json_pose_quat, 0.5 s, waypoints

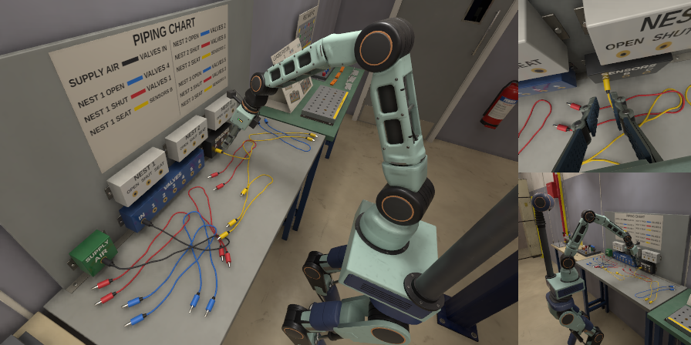R 613 -128 112, 43 3 -90, 9 -100 1, 24. Base. Camera 204 568 696, 27 -69 -67, -90 -43 8
{"arm": {"position": [0.613, -0.128, 0.112], "rotation": [0.007, -0.975, -0.044, -0.220], "gripper": 0.024}, "base": [0.000, 0.000, 0.000]}

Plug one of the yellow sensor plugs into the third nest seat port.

{"arm": {"position": [0.544, -0.085, 0.129], "rotation": [0.080, -0.908, -0.357, -0.202]}}
